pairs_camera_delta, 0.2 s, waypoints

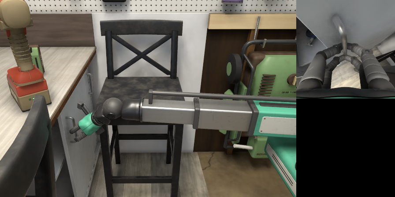R -290 141 977, -69 43 58, 41 -43 80, 0, tips 19 -7 145, 18 3 145, -18 3 144, -18 -6 145. Camera 1137, 0 -88 -48

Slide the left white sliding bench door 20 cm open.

position x=+0 y=+0 z=+0 rotation rx=+0.0 ry=+0.0 rz=+0.2 thumb thumb_x=+0 thumb_y=+0 thumb_z=-1 index index_x=+0 index_y=+2 index_z=-1 middle middle_x=+0 middle_y=+1 middle_z=-1 ring ring_x=+0 ring_y=+2 ring_z=-2
